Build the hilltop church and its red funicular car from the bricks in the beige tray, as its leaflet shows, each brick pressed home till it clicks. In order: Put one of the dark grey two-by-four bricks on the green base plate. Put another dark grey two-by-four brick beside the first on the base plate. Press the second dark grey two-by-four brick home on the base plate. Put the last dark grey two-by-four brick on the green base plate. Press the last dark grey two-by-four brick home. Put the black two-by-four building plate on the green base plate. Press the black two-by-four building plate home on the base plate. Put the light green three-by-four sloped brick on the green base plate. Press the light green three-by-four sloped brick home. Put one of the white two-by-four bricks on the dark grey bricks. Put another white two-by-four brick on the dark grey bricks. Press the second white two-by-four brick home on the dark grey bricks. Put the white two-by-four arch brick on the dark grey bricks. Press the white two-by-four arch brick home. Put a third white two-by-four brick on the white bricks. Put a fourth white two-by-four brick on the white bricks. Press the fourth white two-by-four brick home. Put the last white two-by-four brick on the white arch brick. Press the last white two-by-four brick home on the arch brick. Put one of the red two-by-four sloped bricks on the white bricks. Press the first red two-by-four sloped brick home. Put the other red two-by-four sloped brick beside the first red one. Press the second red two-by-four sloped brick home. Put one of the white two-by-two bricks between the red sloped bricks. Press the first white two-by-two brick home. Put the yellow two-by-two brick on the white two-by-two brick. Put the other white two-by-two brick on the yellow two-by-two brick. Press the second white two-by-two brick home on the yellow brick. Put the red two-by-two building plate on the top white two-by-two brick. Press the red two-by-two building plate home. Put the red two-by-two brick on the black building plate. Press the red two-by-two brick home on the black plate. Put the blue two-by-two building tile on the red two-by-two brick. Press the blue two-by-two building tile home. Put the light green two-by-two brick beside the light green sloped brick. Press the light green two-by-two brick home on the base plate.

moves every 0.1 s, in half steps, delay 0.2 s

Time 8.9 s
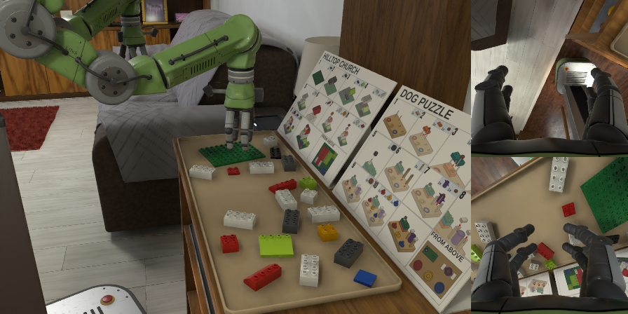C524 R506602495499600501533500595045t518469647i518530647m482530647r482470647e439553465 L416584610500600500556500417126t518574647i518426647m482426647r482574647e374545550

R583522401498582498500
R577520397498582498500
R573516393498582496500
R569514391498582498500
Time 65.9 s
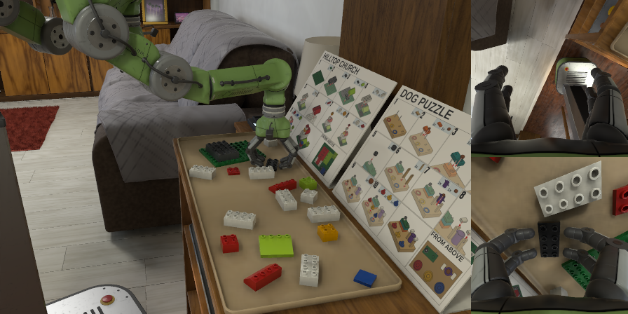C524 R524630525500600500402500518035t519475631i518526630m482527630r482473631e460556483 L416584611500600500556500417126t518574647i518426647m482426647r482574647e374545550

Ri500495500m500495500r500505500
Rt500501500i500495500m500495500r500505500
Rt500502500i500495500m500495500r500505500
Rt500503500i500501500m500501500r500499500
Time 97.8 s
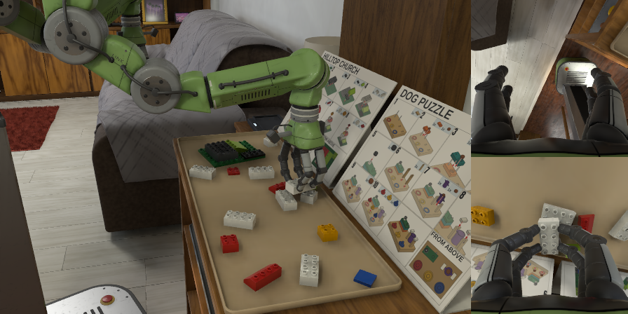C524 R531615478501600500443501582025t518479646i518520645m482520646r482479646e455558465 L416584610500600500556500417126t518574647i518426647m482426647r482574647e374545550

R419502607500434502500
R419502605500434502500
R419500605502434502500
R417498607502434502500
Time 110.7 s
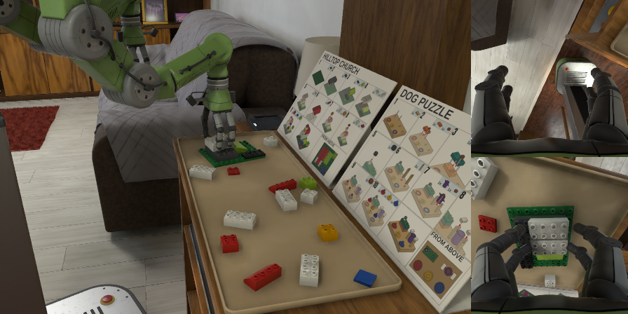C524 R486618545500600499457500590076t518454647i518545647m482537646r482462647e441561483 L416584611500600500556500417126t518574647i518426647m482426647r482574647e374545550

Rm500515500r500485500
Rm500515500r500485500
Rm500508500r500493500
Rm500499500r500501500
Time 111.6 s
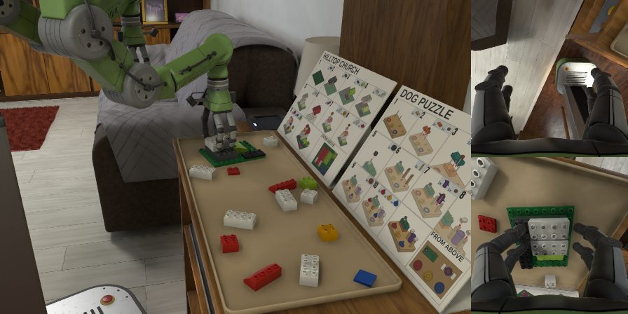C524 R486618545499600499457500590076t518454647i518545647m482548647r482452647e441561483 L416584611500600500556500417126t518574647i518426647m482426647r482574647e374545550

R498486496500512498500
R496472492498526498500
R494464488496546498500
R492462484496566498500
R492474480494578500500
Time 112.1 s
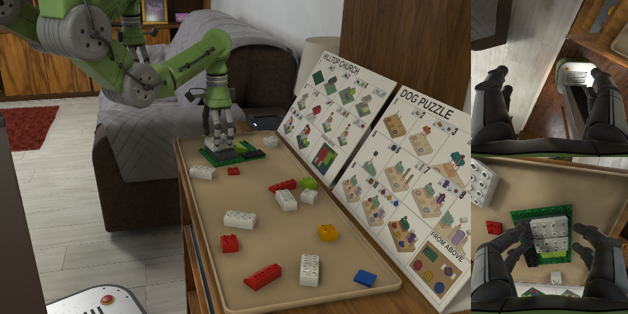C524 R486613544500600498477502597076t518454647i518545647m482548647r482452647e441561483 L416584611500600500556500417126t518574647i518426647m482426647r482574647e374545550

R492490480494582502500
R494498482494580502500
R494502482494574502500
R494506486496554502500
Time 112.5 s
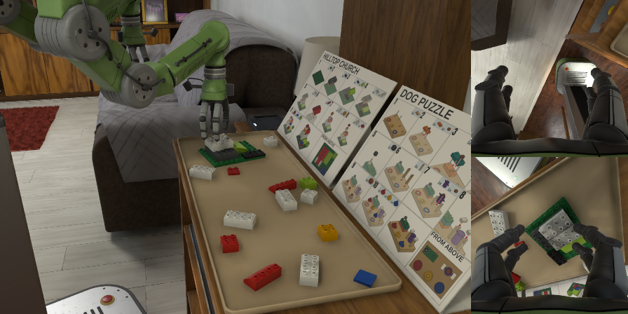C524 R484610540498600494536506593076t518454647i518545647m482548647r482452647e440561482 L416584611500600500556500417126t518574647i518426647m482426647r482574647e374545550

R496510490496532502500
R496514494498516500500
R498516498
R498524496
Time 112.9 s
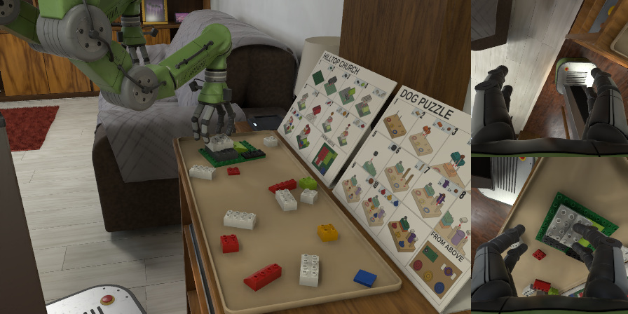C524 R483612538495600493562509578076t518454647i518545647m482548647r482452647e440562482 L416584611500600500556500417126t518574647i518426647m482426647r482574647e374545550

R496534494
R494542490m500502501
R492544488
R492544488m500502502
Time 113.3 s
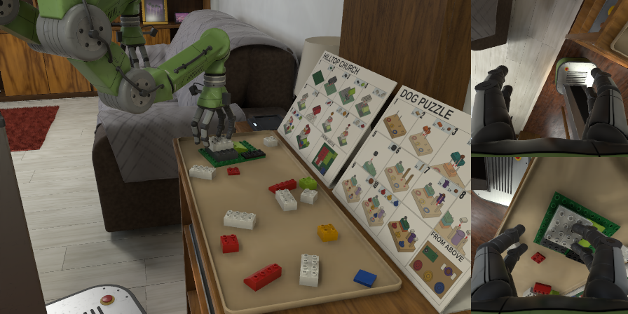C524 R483614538498600496562505578073t518454647i518543646m482545645r482452647e439564480 L415584610500600500556500417126t518574647i518426647m482426647r482574647e374545550

R494536490m500500502
R496508494m500498503
R500482496
R502478500m500500501
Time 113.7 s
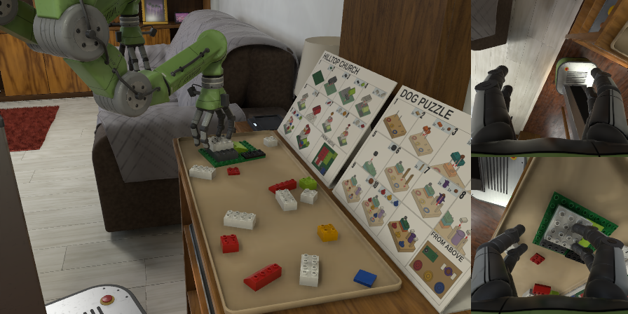C524 R483614538498600497562504578076t518454647i518545646m482548646r482452647e439564479 L416584610500600500556500417126t518574647i518426647m482426647r482574647e374545550

hold
hold
hold
hold
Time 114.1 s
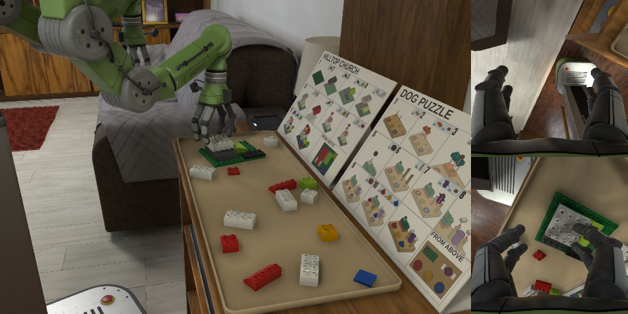C524 R483612538495600493562508578076t518454647i518546647m482547647r482452647e440563481 L416584611500600500556500417126t518574647i518426647m482426647r482574647e374545550

hold
R506494484500498502500t500501500i500497500m500498500r500503500
R514488462500496500500t500505500i500492500m500492500r500508500
R521490430502494498500t500501500i500498500m500498500r500502500
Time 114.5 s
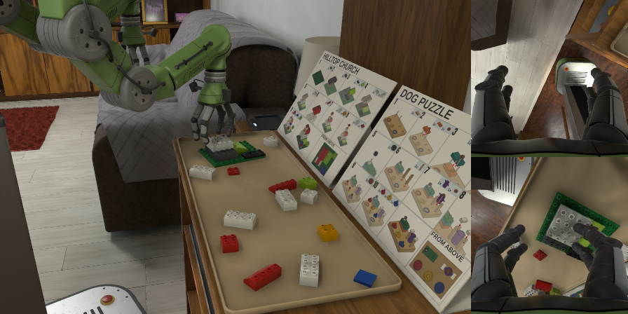C524 R483611537495600493561509579075t518454647i518545647m482547647r482453647e440562481 L416584611500600500556500417126t518574647i518426647m482426647r482574647e374545550

R531496402502490498500t500498500i500503500m500501500r500499500
R537500386502488500500t500497500
R543500378500486500500
R545500376500486498500
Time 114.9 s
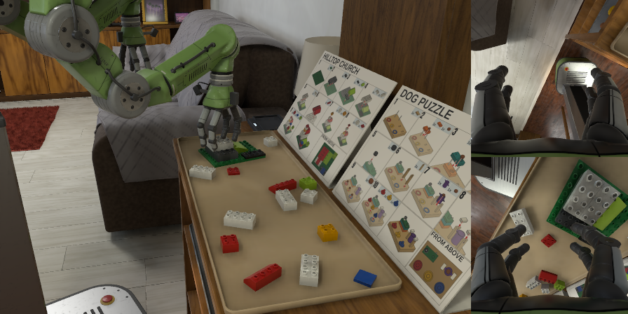C524 R490610517496600495556507583074t518454647i518545647m482545647r482455647e436564470 L416584610500600500556500417126t518574647i518426647m482426647r482574647e374545550

R543502374500486498500
R541502374500488498500
R543500374500488498500
R543500374500486498500
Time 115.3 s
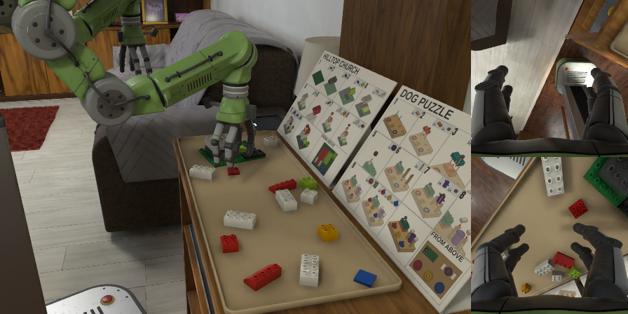C524 R499610490497600496547505588075t518454647i518546647m482546647r482454647e432564463 L416584610500600500556500417126t518574647i518426647m482426647r482574647e374545550

R543498374498486498500
R543500374498486498500
R545500374500486498500
R545498374500488498500
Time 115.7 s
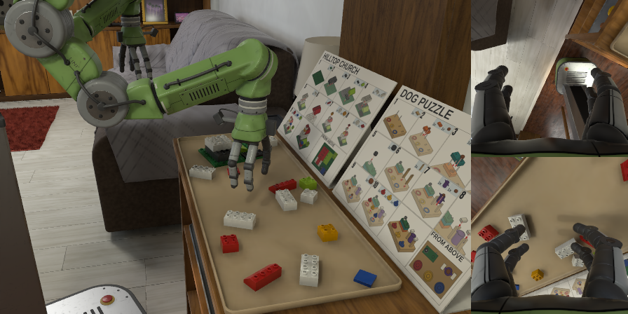C524 R509610462498600498538503593075t518454647i518546647m482546647r482454647e434563460 L416584610500600500556500417126t518574647i518426647m482426647r482574647e374545550

R543498374500488498500
R543502374500486498500
R543508374500486498500
R541524382500488498500
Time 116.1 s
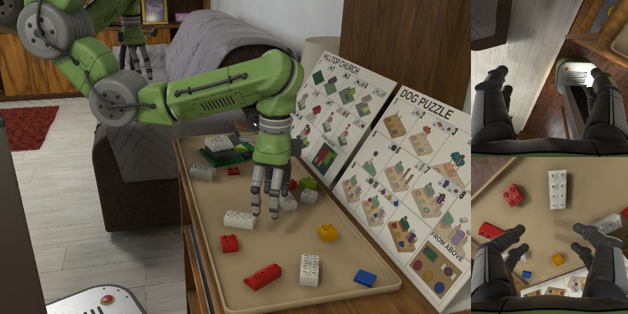C524 R518610435499600499528501596075t518454647i518546647m482546647r482454647e445560454 L416584610500600500556500417126t518574647i518426647m482426647r482574647e374545550

R537540394500488498500
R527540422
R516530452498496498500
R506514478
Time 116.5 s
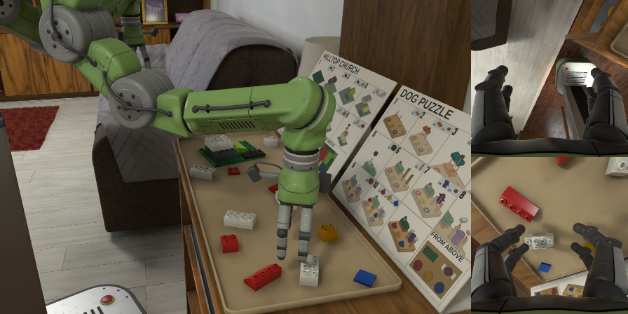C524 R526619411499600501520499598076t518454647i518546647m482546647r482454647e457558444 L416584610500600500556500417126t518574647i518426647m482426647r482574647e374545550

R500502494
hold
hold
hold
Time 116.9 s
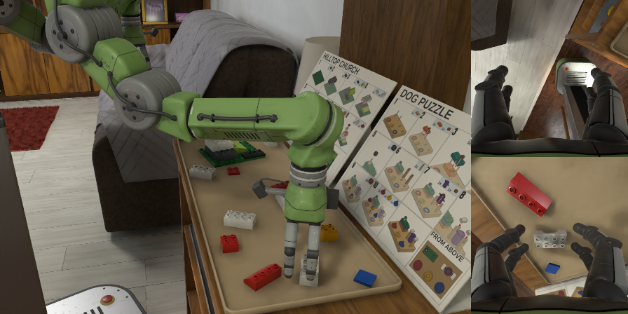C524 R527620410499600500520500598076t518454647i518546647m482546647r482454647e458558443 L416584610500600500556500417126t518574647i518426647m482426647r482574647e374545550

hold
hold
R498498502
hold
hold
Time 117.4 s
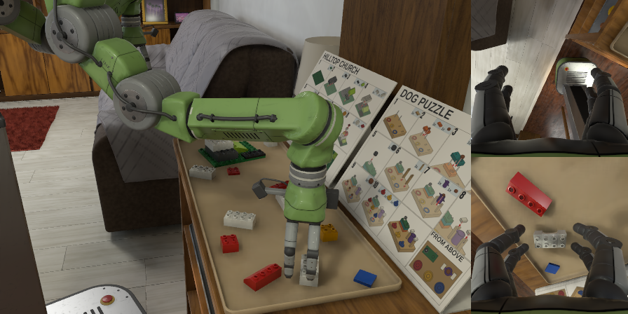C524 R527620410499600500520500598076t518454647i518546647m482546647r482454647e458558443 L416584610500600500556500417126t518574647i518426647m482426647r482574647e374545550

hold
R496508500
R496518500500500498500
R496518500
R498512500
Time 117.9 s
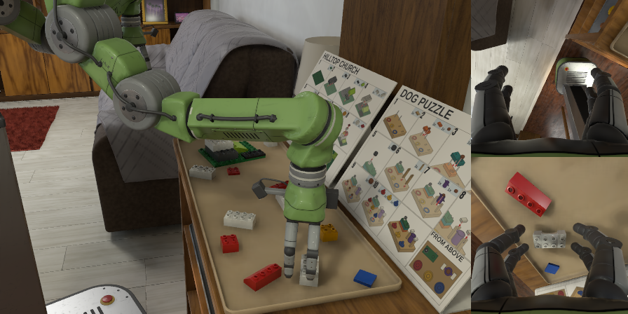C524 R527621410499600500520500598076t518454647i518546647m482546647r482454647e457558443 L416584610500600500556500417126t518574647i518426647m482426647r482574647e374545550

R498508500
R498504502
hold
R498498500
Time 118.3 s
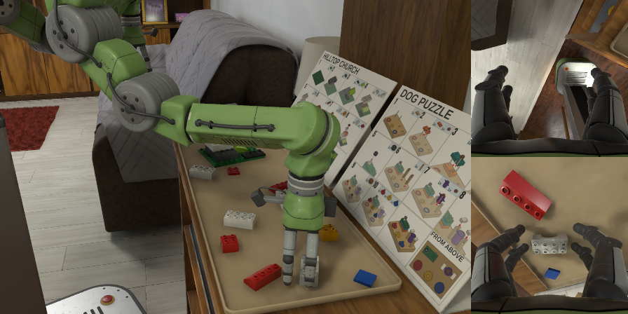C524 R527624410500600500520500598076t518454647i518546647m482546647r482454647e457559443 L416584610500600500556500417126t518574647i518426647m482426647r482574647e374545550

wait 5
R496498500
hold
hold
hold
